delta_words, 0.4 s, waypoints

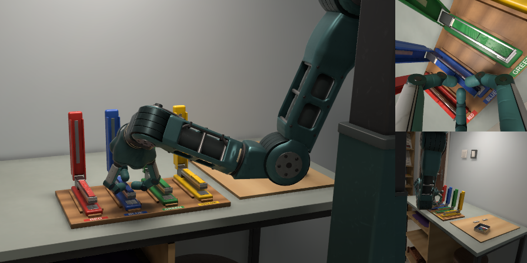R -145 424 1132, -18 90 40, 35 44 -83, 17, tips 0 -17 136, 15 8 136, -14 8 136. Base. Camera 473, 1 25 97, 100 -3 0

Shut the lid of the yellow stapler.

R right 8 up 34 away 3 open 28t500486501i512507500m488508500 B500500501
